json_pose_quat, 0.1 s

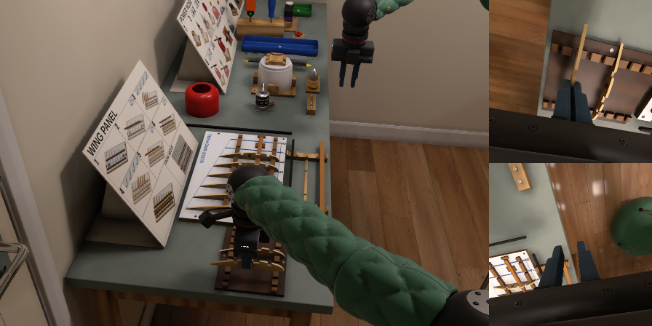R 658 -258 168, 0 1 -100, -98 -21 0, 21. L 750 368 41, 0 0 -100, 21 -98 0, 3. Camera 535 1076 878, 24 -75 -61, -95 -32 2
{"right": {"position": [0.658, -0.258, 0.168], "rotation": [0.003, -0.776, 0.630, 0.001], "gripper": 0.021}, "left": {"position": [0.750, 0.368, 0.041], "rotation": [0.000, 0.995, 0.103, 0.002], "gripper": 0.003}}

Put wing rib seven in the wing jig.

{"left": {"position": [0.759, 0.334, 0.068], "rotation": [-0.001, 0.995, 0.103, 0.001], "gripper": 0.000}}
